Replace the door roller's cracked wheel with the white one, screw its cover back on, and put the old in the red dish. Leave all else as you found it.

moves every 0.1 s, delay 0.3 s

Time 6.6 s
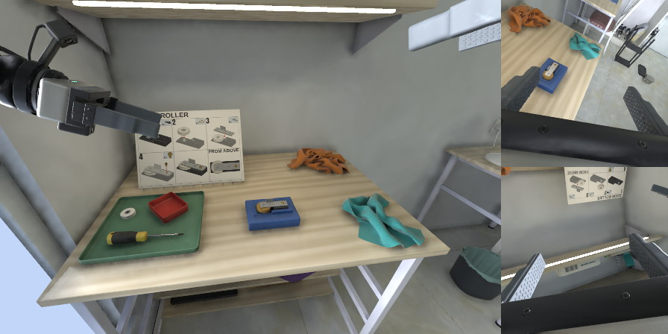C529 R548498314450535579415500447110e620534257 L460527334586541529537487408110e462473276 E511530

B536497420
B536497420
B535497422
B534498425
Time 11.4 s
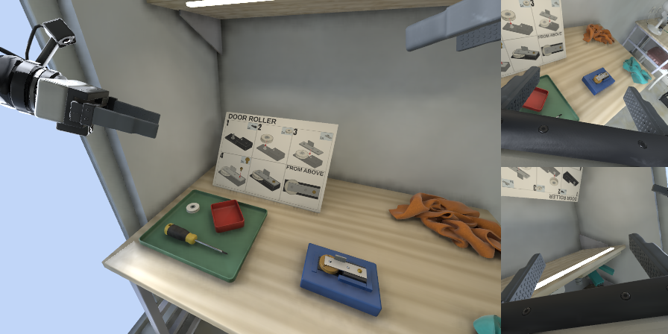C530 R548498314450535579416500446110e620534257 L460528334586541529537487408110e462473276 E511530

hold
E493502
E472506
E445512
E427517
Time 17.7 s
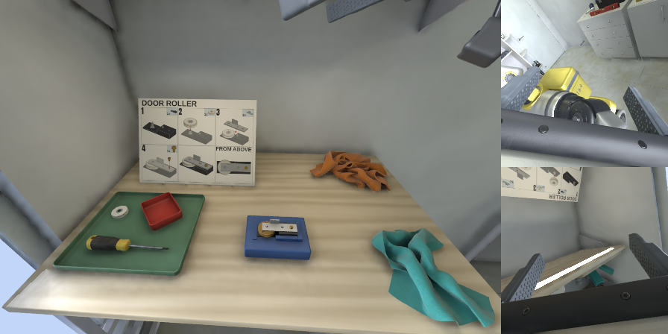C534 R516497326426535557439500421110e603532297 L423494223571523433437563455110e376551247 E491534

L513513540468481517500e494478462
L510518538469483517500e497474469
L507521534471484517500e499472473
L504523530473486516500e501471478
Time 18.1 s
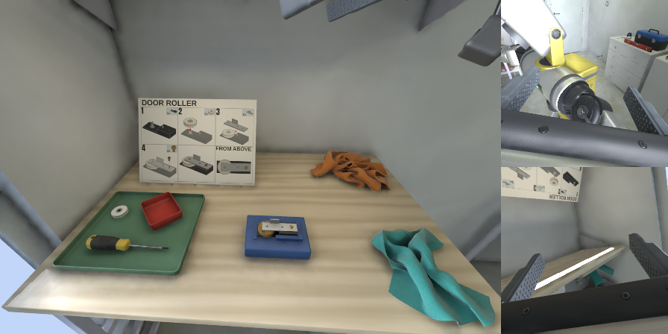C534 R516496326426535557439500421110e603532297 L431497243587512452451505413110e370543223 E491534

L503524526476488514500e502472483
L501524522478489513500e503474487
L500522517480491512500e503477490
L499520514483493511500e503480494
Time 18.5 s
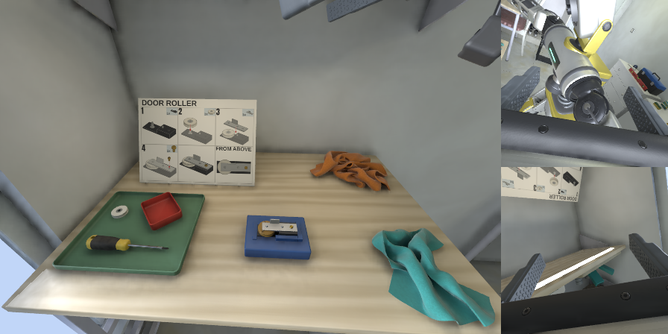C534 R516496326426535557439500421110e603532297 L433507257593516465474458413110e371531213 E491534

L499517511486494509500e504480496
L498514508489495507500e503486496
L498510505492496505500e502491498
L499507503495498504500e501494499
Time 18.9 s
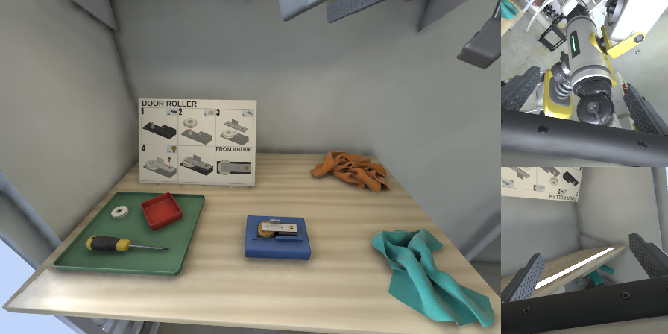C534 R516496326426535557439500421110e603532297 L433516263593522471493433426110e372522210 E491534

Le501495500
hold
L500500500
hold
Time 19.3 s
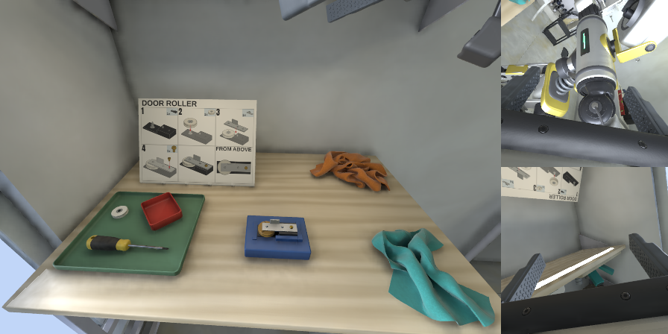C534 R516497326426535557439500421110e603533297 L432519265593525472499427432110e373519209 E491534

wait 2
L499503501499498501500
L498507504497496503500e499505499
L496512507495495505500e498508500
L494518510494493506500e498510500
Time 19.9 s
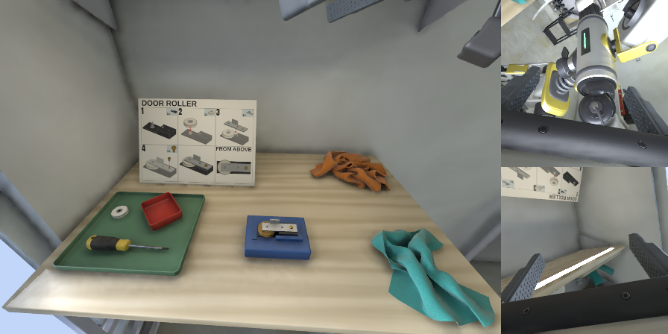C534 R516497326426535557439500421110e603533297 L432520265593525473500426432110e373519209 E491534

L493523513492490507500e499510499
L492527516490488509500e498513500
L491531519488487511500e497516503
L491535522487485512500e497516505
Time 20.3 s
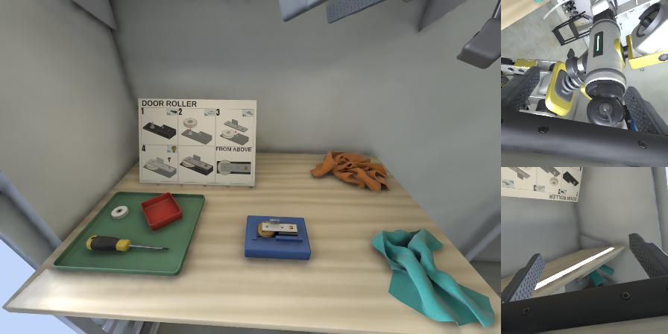C534 R516496326426535557439500421110e603532297 L430527269593531481514421440110e372523209 E491534

L491538524487484512500e497517507
L491540526486484513500e498518510
L492541527486483514500e498517513
L493542529487482515500e498516514
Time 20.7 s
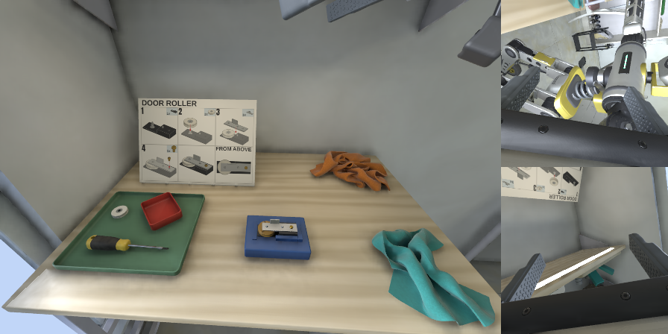C534 R516496326426535557439500421110e603532297 L426542278590544494539416462110e371530211 E491534

L493541530487482515500
L493538531489483516500e499517521
L493536532491483516500e499504521
L492531531493483516500e499493520
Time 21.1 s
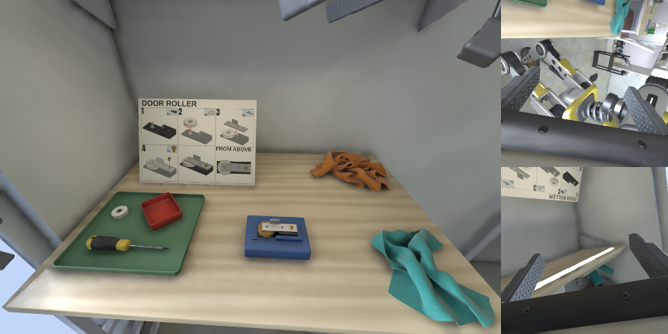C534 R516497326426535557439500421110e603533297 L422561291579562504562422493110e370539218 E491534

L491527530495483516500e500492519
L491523528497484516500e501494520
L490519527499486515500e501493518
L489513525500487513500e502494517
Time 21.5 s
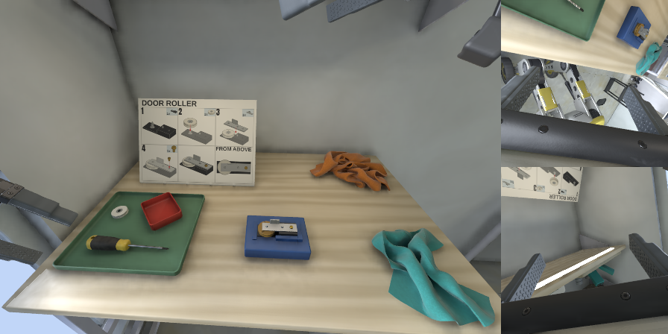C534 R516497326426535557439500421110e603532297 L419574304559579513577439519110e370539227 E491534

L490509521501489512500e502494514
L491507518502491510500e501493511
L492504515503492508500e501493509
L493502511502494506500e501496507
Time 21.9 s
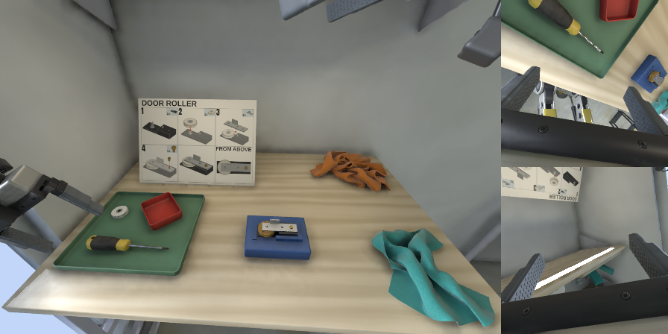C534 R516497326426535557439500421110e603533297 L414581315539590522582456536110e371537235 E491534

Re499500500 L496501507501497504500e501497504
L498501504501499502500
hold
hold
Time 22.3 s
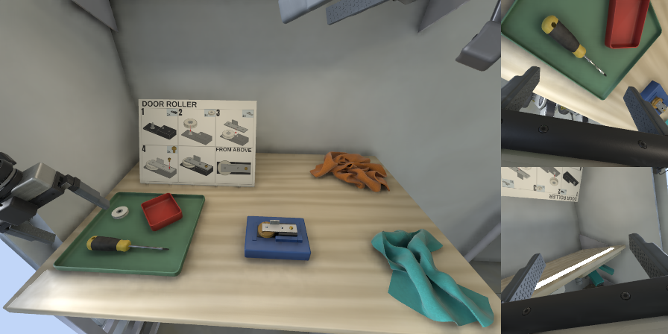C534 R516497326426535557439500421110e603533297 L412583320528592527583463542110e372534238 E491534

hold
L501501500500498502460
L501502502501496504460
L501505504502493507460
L501508505502490509486
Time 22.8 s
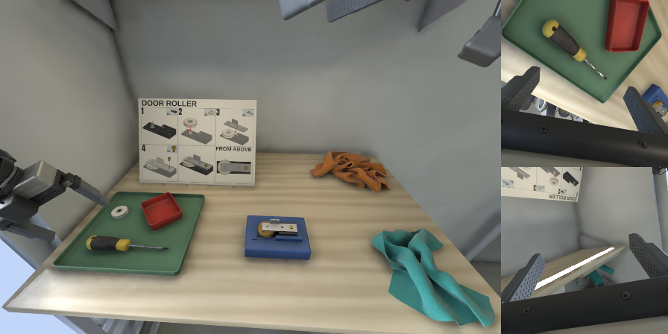C534 R516496326426535557439500421110e603532297 L411582321527592528583463542110e372534238 E491534

L502508505503488511500
L502508506503488512500
L502508506503487512500
L502508506503487512500
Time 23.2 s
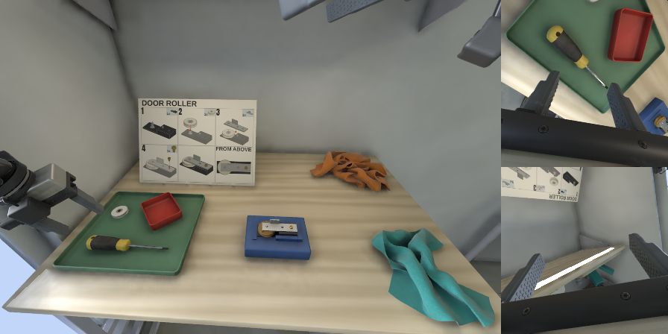C534 R516497326426535557439500421110e603532297 L412584322515594532582470550064e372534240 E491534

L502508506504488512500
L502508505504487512500
L502508505503487512500
L502507505503487512500e514499527
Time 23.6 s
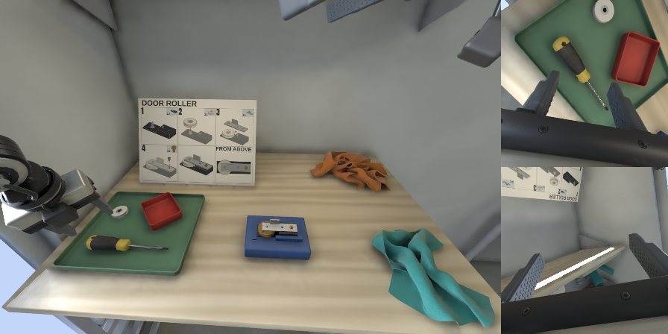C534 R516497326426535557439500421110e603532297 L413588325488592537574483565064e375534249 E491534

L502507505503487512500
L502506505504488513500
L502507504503488512500
L502507504503487512500
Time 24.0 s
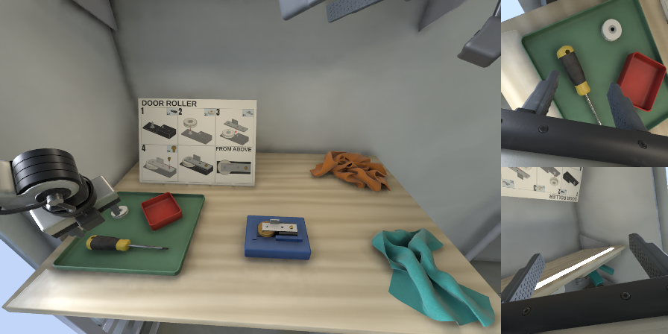C534 R516496326426535557439500421110e603532297 L414591327465586537562492578064e381534261 E491534

L503506504503488512500
L503505503503489510500
L502504502502492507500e515502515
L501503501501495505500e510497510
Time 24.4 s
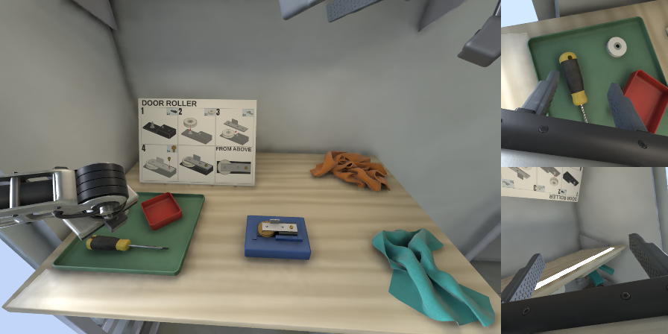C534 R516496326426535557439500421110e603532297 L414594329443576532547498588064e390537272 E491534

L501501501501498503500
hold
hold
hold
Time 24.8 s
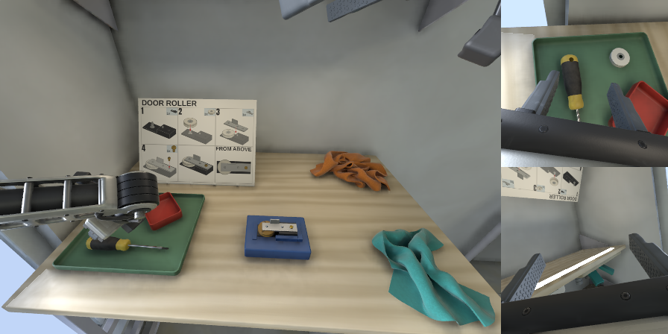C534 R516496326426535557439500421110e603532297 L415596330433569528538500592064e394537277 E491534

L500503499500498500496
L500507499500495500500
L500513498500490500500e510504508
L500518497500486499500e514502511
L500520497500485499500e515506511
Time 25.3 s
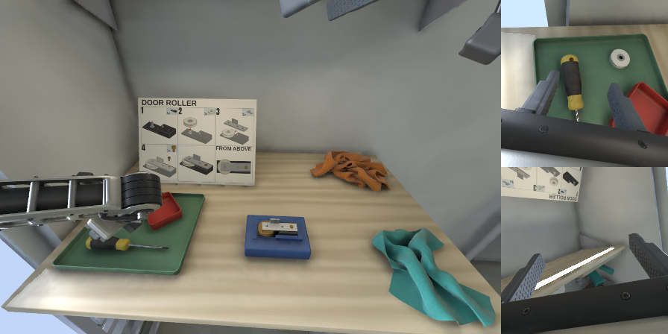C534 R516496326426535557439500421110e603532297 L415596330431568526536500593064e396538278 E491534

L500521498500485500491
L501520498500488500500
L501518498500492500500
L500515499500496500500
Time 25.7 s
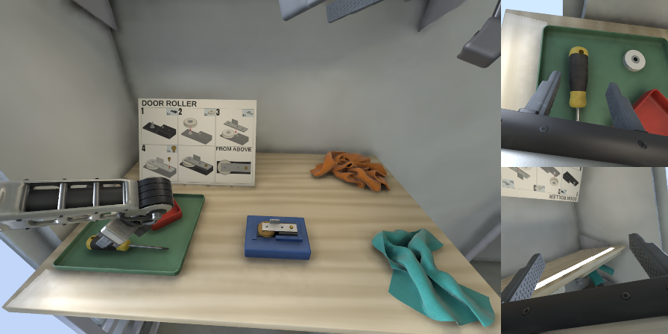C534 R516496326426535557439500421110e603532297 L415604329428568512516500599051e402542283 E491534

L500513500
L500510500
L500506500
hold
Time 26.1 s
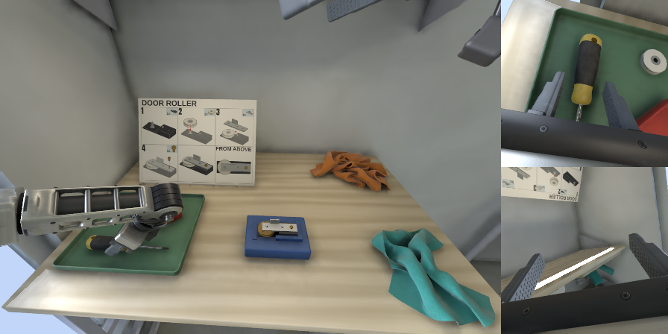C534 R516496326426535557439500421110e603532297 L415612328427568504505500600051e405546284 E491534

hold
L500500500500500500460
L500500500500500500460
L500500500500500500460
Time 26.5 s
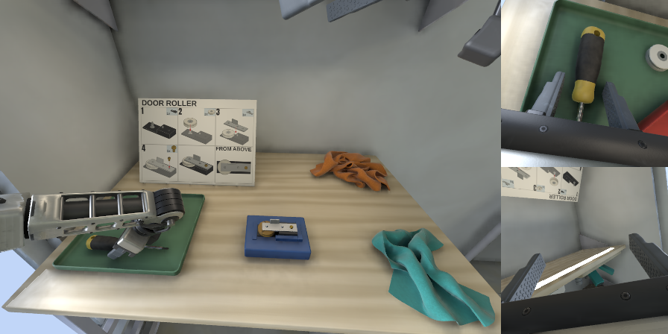C534 R516496326426535557439500421110e603532297 L415614328427568504505500600051e405547284 E491534

L500500500500500500490
L500500500500500500490
L500500500500500500490
hold
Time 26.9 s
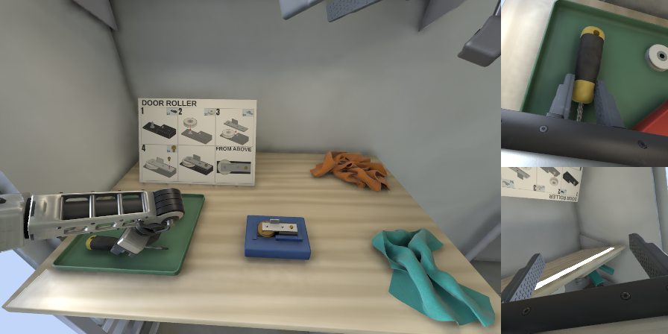C534 R516496326426535557439500421110e603532297 L415614328427568504505500600026e405547284 E491534

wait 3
R500502501498500501460 L500496500
R501505502494501502500 L500492500500502500500
R502510504490502503500 L500484501500504500500
R502514505486502503500 L500478503500506500500
R502516506483502504500 L502478507500509500500
R502516506482503505500 L503481512500511499500
R502516506483503505500 L504485518499514499500
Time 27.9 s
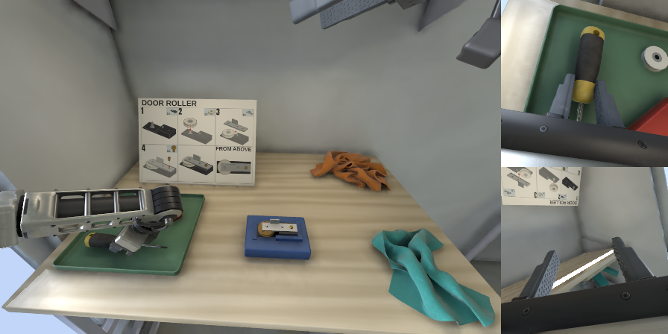C534 R516500327426539554438489423070e604534297 L415609329427568507509500600026e403543283 E491534

R503516506483503505500 L505487523499517499500
R503516505482503505500 L507490525500519498500
R503516504482503505500 L508490525500519498500
R503516504483504504500 L510490524499519499500
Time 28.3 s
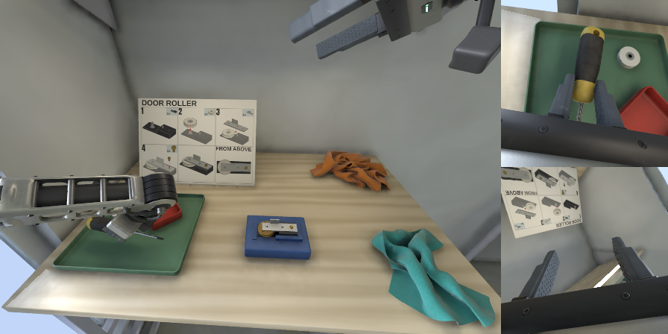C534 R517507330425547546436465431070e604537296 L417602335431569520528501596026e401538282 E491534

R503515504483504504500 L512490524499519499500
R503515503482504504500 L514491523500519499500
R504515503482504504500 L515491522500519498500
R504515503483504504500 L517490521500519499500e499491499
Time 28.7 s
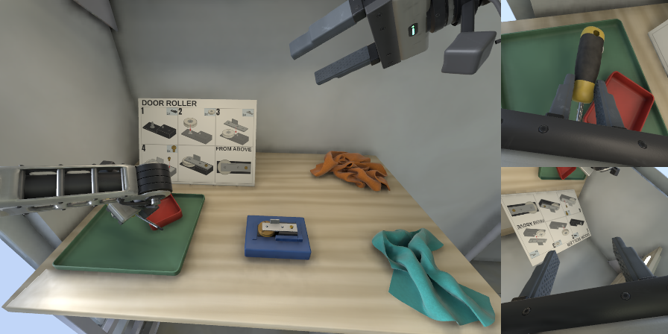C534 R519513332423553536436444447070e605539295 L421597346441571538554501584026e400535282 E491534

R503515503483505504500 L519490520500519500500e502491501
R503514502482505504500 L521490518500519500500e502492501
R504513502482504504500 L522491516500519500500
R504513502483504504500 L523490515501519500500
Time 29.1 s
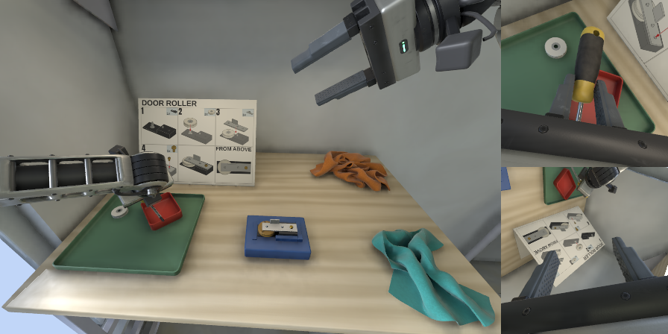C534 R520519333422556527437430466070e606542294 L426594354453572551574500568026e400533281 E491534

R504514502483505503500 L524491513502519500500
R504513502483505503500 L525491512502519500500
R504512501483505503500 L526491510502519500500
R505512502482505503500 L528491507502519500500
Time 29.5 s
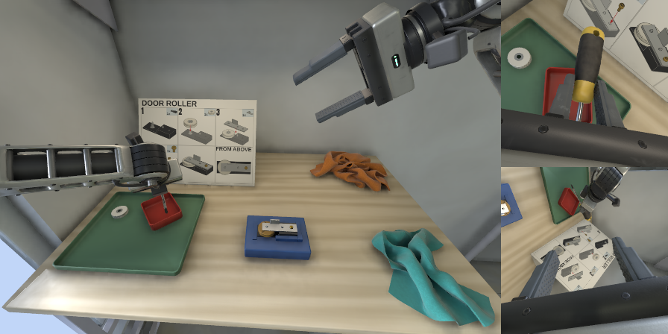C534 R522526334420558516441420493070e607544293 L437589363472572564591500541026e401530282 E491534

R505512501482505503500 L528491505502519500500
R504512501483506503500 L528491503502519500500e501494500
R504512501483506503500 L528490502502519500500e501494500
R505511502483505503500 L529490500502519500500e501495500
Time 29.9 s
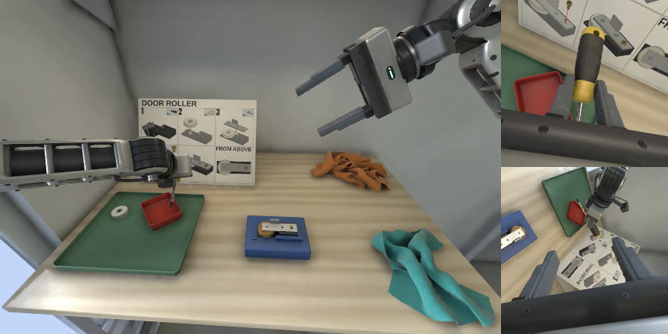C534 R524532335418557507445419520070e608546291 L449586367491570571599500513026e401529282 E491534

R505511502483505503500 L529491498502518500500e501495500
R505510501482506503500 L528491495501519499500e501495500
R506510501482506503500 L528491492501519499500e500494499
R506510501483505503500 L528491491502519499500
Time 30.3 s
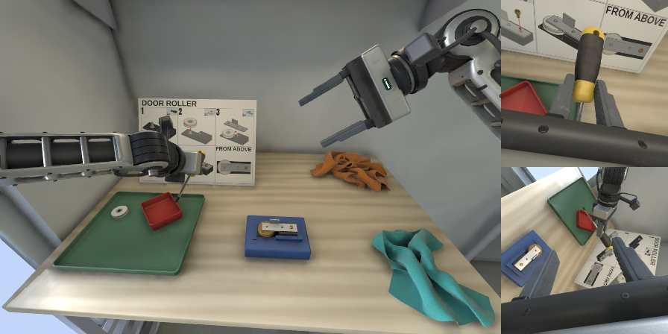C534 R526537335416555499451425545070e609548290 L461581367512567573599500484026e402526282 E491534

R506511501483505503500 L528491489502519499500
R506510502483505502500 L526490487502519499500
R506510502483505502500 L525491485502518498500
R506510501482506502500 L524492483503518497500
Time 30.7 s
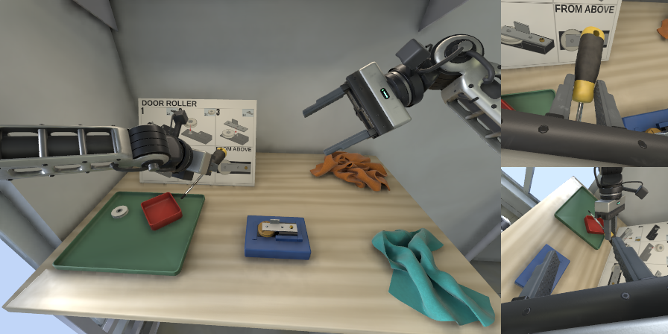C534 R528541336414550492459439567070e610550288 L474578364533566568590500457026e402524282 E491534

R506510501482506502500 L523491481503519497500
R506509502483506503500 L521491480503519497500e497497497
R507509502483505503500 L520491479503519496500
R508509502482505502500 L518492477503518496500
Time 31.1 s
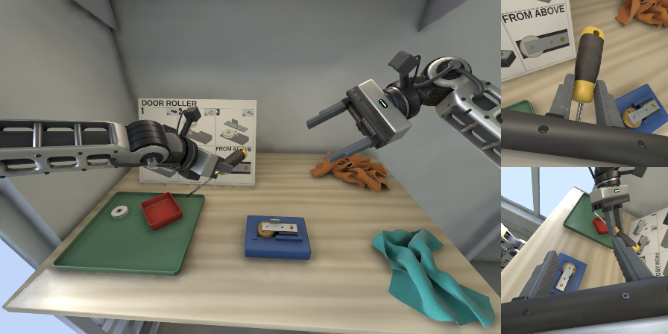C534 R530545337412545487466455583070e611551286 L484574358550562560577500436026e401523281 E491534

R507509502483505502500 L516492475503518496500
R504509501485505502500 L515492474503519496500
R500509501487505501500 L514492473502519495500
R493509500490503501500 L512493473502518495500
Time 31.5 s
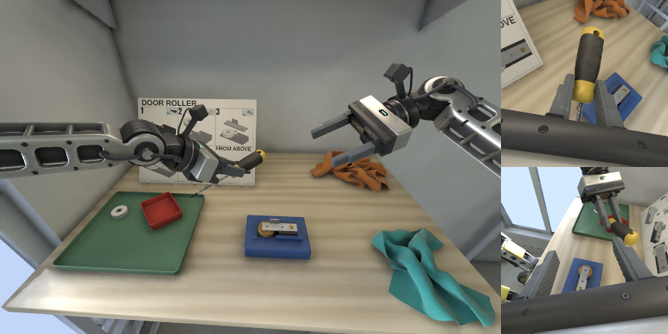C534 R534549338409537483475481595070e612552284 L493570348570556544553499415026e398527280 E491534

R487509498493502501500 L510493475502517496500
R482508496 L508494482502513497500
R480507496 L505496488501508497500
R484505497 L502498494
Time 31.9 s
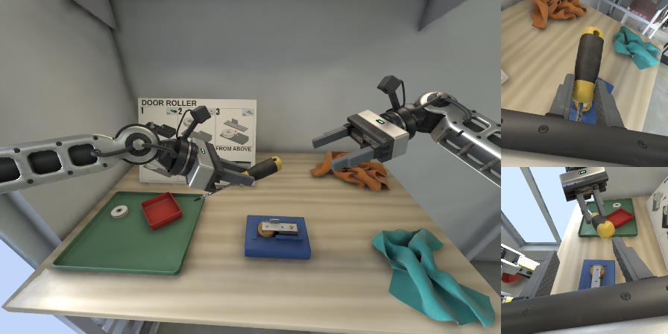C534 R533553338407532483481498598070e612554284 L499566336583550525529500404026e396538278 E491534

R490503498
R495502499
hold
hold
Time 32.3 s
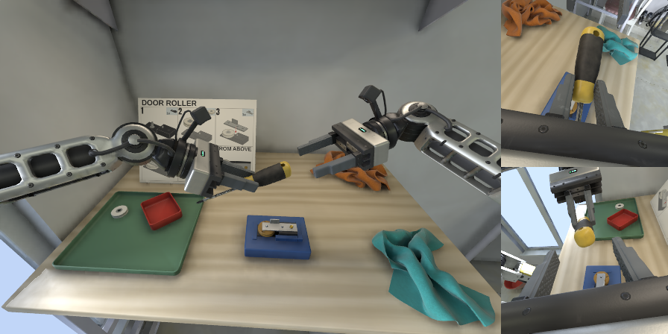C534 R526556336407532483482500598070e611556284 L501565332587547516519500402026e396541278 E491534

hold
R496501499500500500486
R491503498
R482506497
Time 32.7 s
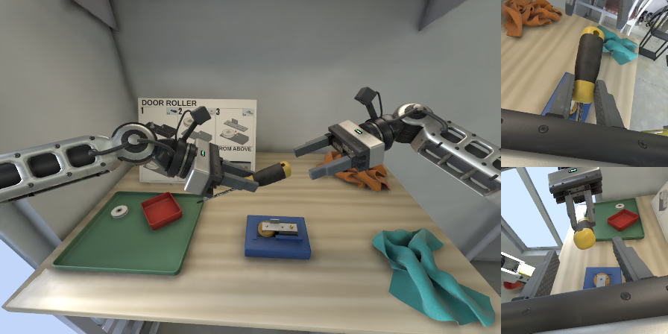C534 R524556336407532483482500598070e611556285 L501565332587547517519500402026e396541278 E491534

R474509496500499500500
R471509494 L500500500
R473509495
R478507496
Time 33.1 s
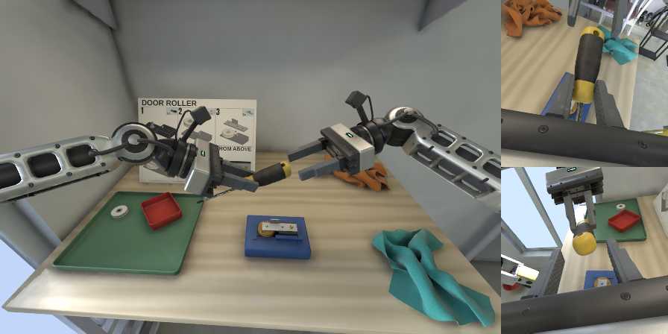C534 R517559335407531482481500598056e608558287 L501565332587547517519500402026e396541278 E491534

R483506497
R488504498
R493502498
R497501499
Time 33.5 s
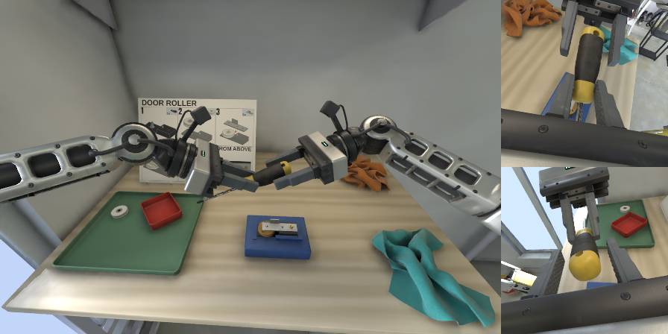C534 R508562333407532482481500598056e605560289 L501565332587547517519500402026e396541278 E491534

hold
hold
R500500500500500500460
R500500500500500500460
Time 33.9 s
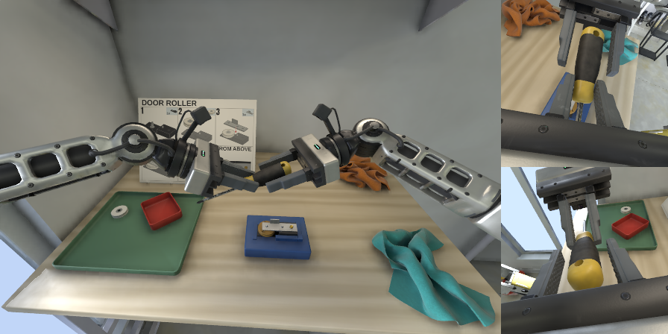C534 R505563332407532482481500598056e604561290 L501565332587547517519500402026e396541278 E491534

R500500500500500500460
R500500500500500500490
R500500500500500500490
R500500500500500500490
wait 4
L500500500500500500530
hold
hold
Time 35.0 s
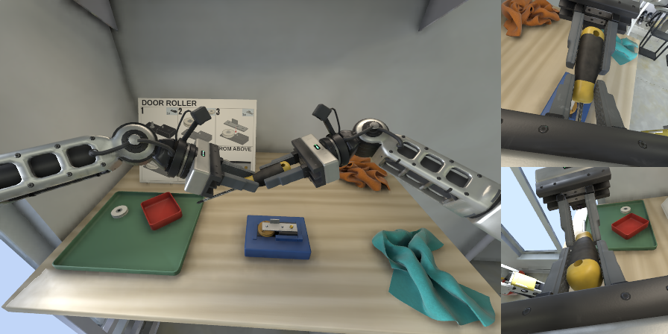C534 R505563332407532482481500598033e604561290 L501565332587547516519500402026e396541278 E491534

hold
R501500500500500499500 L499500500
R502499500500501497500 L497500499
R503499501500501493500 L493499498
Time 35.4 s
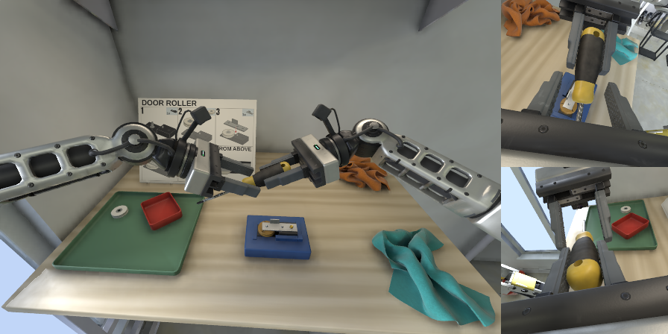C534 R505563332407532482481500598033e604561290 L501565332587547516519500402056e396541278 E491534

R505498501501502488500 L489498498
R507498501501502485500 L486497498
R507498501501502484500 L485497497
R508499502501502483500 L487499498500501501500
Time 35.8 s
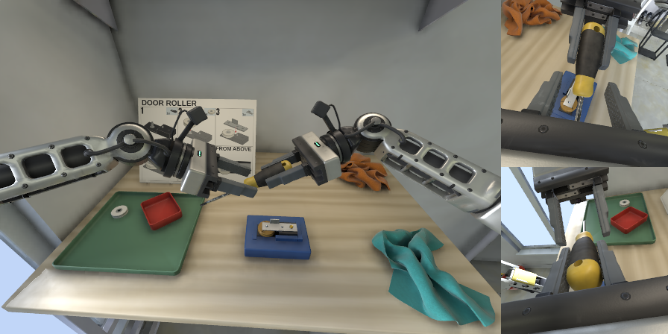C534 R506563333411542484483501598033e604557291 L498564331587547517519500402056e394541276 E491534

R508499502502502483500 L491502499
R509499502502503483500 L495506501500502502468
R509500501501503482500 L500510502500503502500
R509500501501503482500 L505513504500504503500
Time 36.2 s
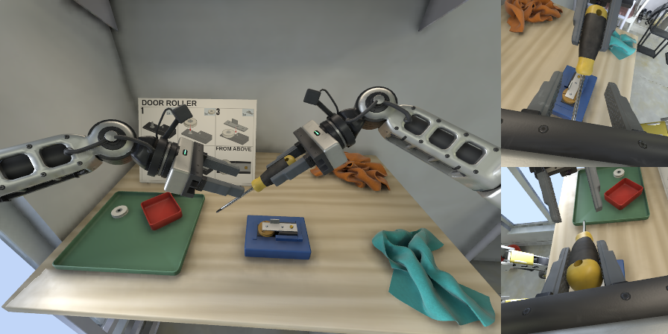C534 R510562333424563488486503599033e603550295 L493564330587547516518500402056e391541274 E491534

R509500502501502483500 L509517506500504504500
R509500502501502483500 L513520506499505505500
R510501501501503483500 L516522507499506505500
R510501501502503483500 L517524508500506505500
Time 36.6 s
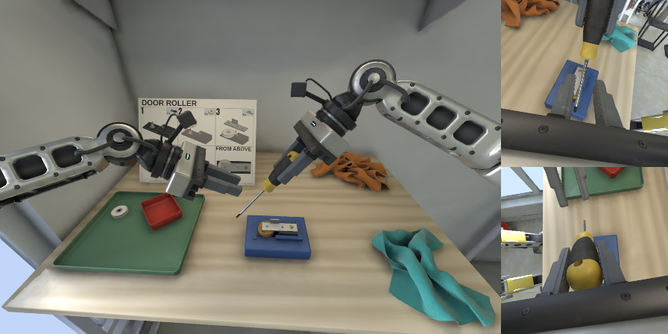C534 R514562334443582492492504600033e600543299 L494570332585551511512501401024e395543277 E491534

R510501502502502483500 L517524508500505505500
R510501502501502483500 L517523508500505505500e524504514
R510502501501503482500 L517523508500506505500e526503514
R510501501502503483500 L515523507500505505500
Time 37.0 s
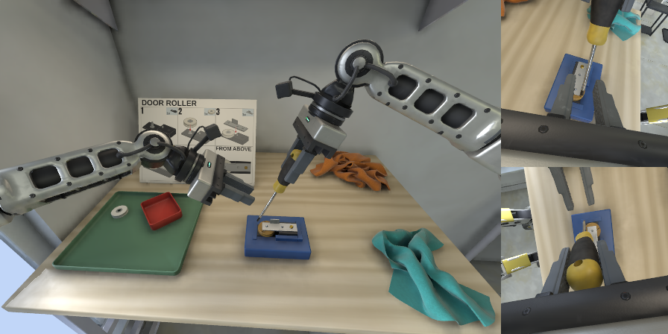C534 R518563335466594496496503600033e595537303 L501580335582558503503500400024e404546284 E491534

R509501501501502484500e489485506 L513521506500504504500
R508501501501502487500e491482504 L509518504500503503500
R505501501501501491500e494484502 L505514502
R503500500500500495500 L502509501
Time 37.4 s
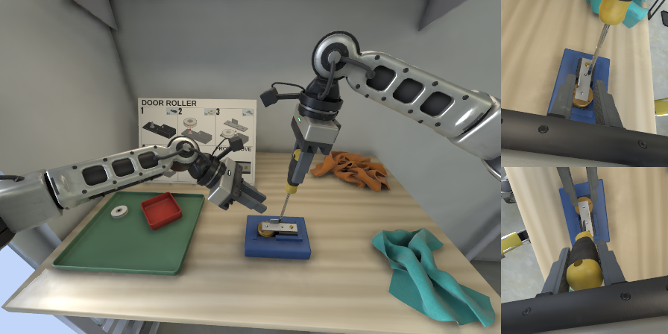C534 R523564335491600499501501600033e589532307 L508590338577563496495500400024e415549289 E491534

L500505501
L500503500
L500501500
hold
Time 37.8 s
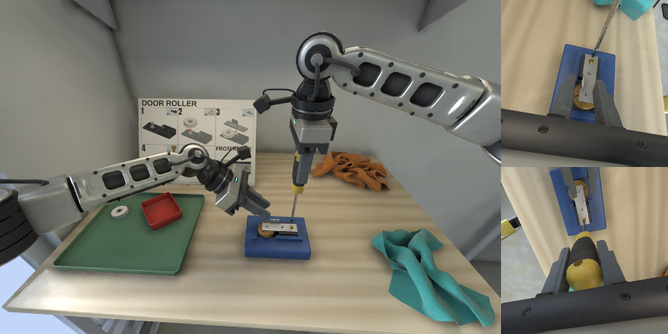C534 R524564336500600500502500600033e588528307 L509594339577564495494500400024e418551290 E491534

hold
R500504499500504500500e503496498 L500500500
R501508499500508500500e504493497
R501508499501507500500
R501507499
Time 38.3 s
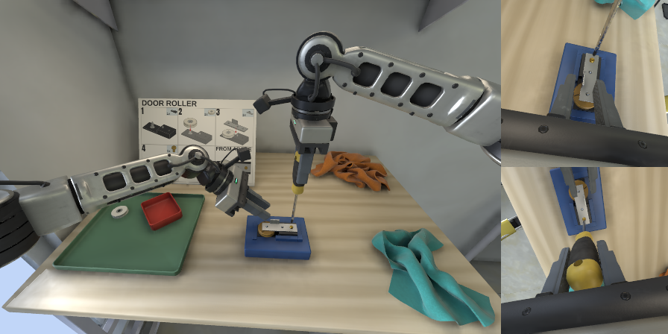C534 R524565335500600500504500600033e588527307 L509595339577564496494500400024e418551290 E491534

R500507500500501500500
R500506500
R500505500
R500506500500499500500
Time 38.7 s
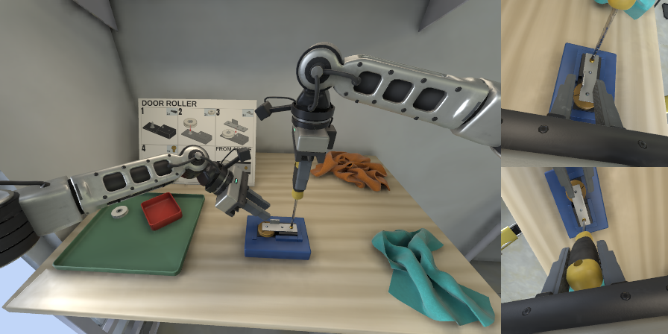C534 R524568335500600500511500599033e589527306 L509595339577564496494500400024e418551290 E491534

R500505500499492500500
R500505500499482500500
R501505500500465500500
R501505500500451500500
